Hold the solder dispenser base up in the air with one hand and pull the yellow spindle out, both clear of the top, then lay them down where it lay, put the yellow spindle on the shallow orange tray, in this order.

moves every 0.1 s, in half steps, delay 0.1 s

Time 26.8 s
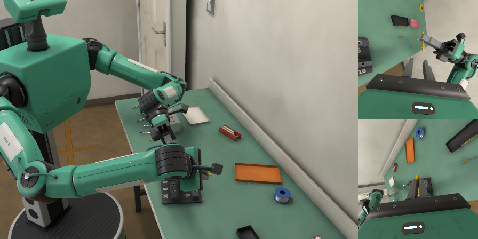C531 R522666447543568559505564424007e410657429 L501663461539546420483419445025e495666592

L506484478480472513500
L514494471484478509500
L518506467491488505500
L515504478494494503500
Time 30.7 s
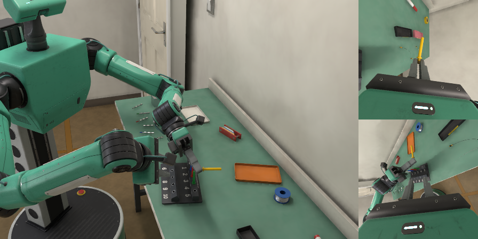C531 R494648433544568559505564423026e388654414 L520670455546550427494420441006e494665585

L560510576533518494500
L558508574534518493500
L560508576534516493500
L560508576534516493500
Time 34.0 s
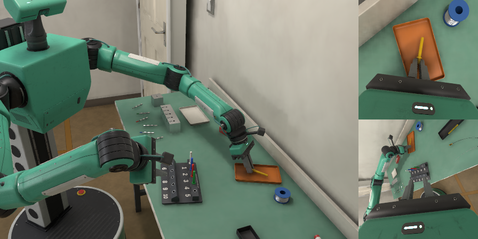C531 R493647433544568559505564424026e388654414 L573716512538590477448500414006e499658601

hold
L498498504
hold
hold
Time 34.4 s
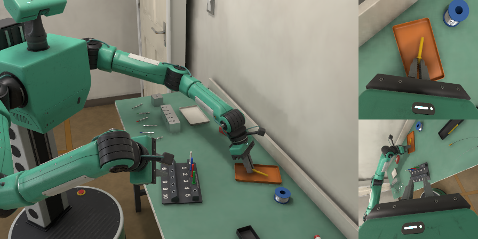C531 R493648433543568560505564424026e388654414 L573716512538590478448500414006e499658601

L499496501500500500517
L499494501
hold
L497494503
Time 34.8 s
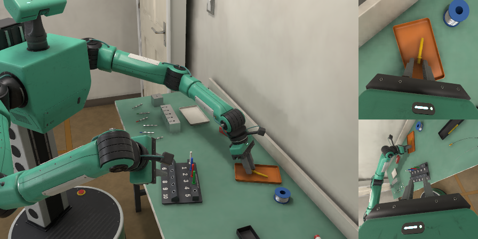C531 R493647433543568559505564424026e388654414 L573716512538590478448500414023e499657601

L497482503
L496464504
L490438507
L485418511
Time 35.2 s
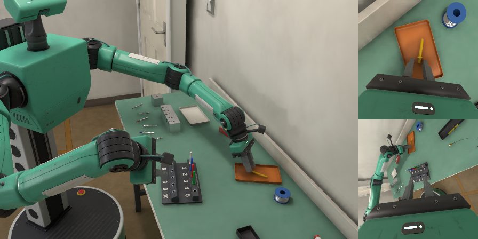C531 R493647433543568559505564424026e388654414 L572713512538590478448500414023e500656602

L480400513
L475392515
L473396515
L474408516
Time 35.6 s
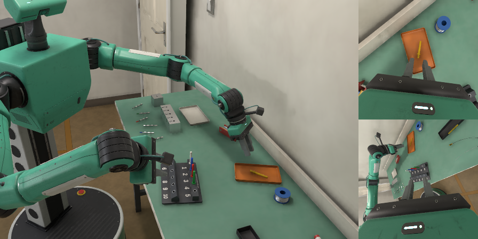C531 R493647433543568560505564424026e387654414 L569693514538590478448500414023e502647608

L480426513
L487446509
L491474505
L496490504
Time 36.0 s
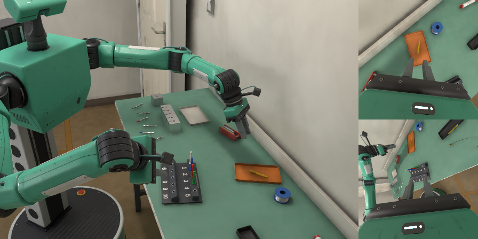C531 R493647433543568559505564424026e388654414 L565679516538590478448500414023e502641612

hold
hold
hold
L499498501
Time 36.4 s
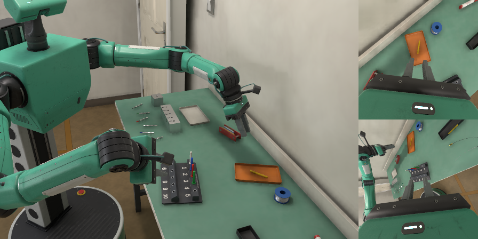C531 R493647433543568559505564424026e388654414 L565677517538590478448500414023e502640612

hold
hold
hold
hold
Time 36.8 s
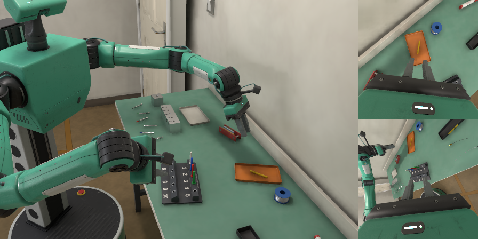C531 R493647433543568559505564424026e388654414 L565677517538590478448500414023e502640612

done
